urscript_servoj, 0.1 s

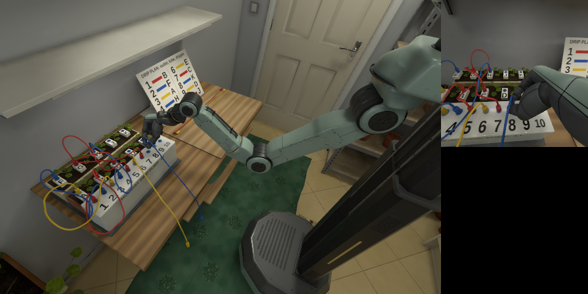R joints -16 37 94 0 -87 48, 767 246 984, 13 50 -86, 94 -34 -5, 1, tips 19 41 149, 22 68 150, 8 54 76, -13 51 68. Torso joints 569. Base. Camera 270 674 1613, 27 -64 -72, -88 -46 9
servoj([-0.2866, 0.6439, 1.6435, -0.0040, -1.5132, 0.8326])
rq_move(253)
set_thumb([0.019, 0.041, 0.149])
set_index([0.022, 0.068, 0.150])
set_middle([0.008, 0.054, 0.076])
set_ring([-0.013, 0.051, 0.068])
set_torso([0.569])
set_base([0.000, 0.000, 0.0000])

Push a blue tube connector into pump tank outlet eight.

servoj([-0.2866, 0.6310, 1.6289, -0.0047, -1.4823, 0.8325])
rq_move(254)
set_thumb([0.022, 0.055, 0.144])
set_index([0.024, 0.055, 0.146])
set_middle([0.008, 0.053, 0.076])
set_base([0.000, 0.000, 0.0001])
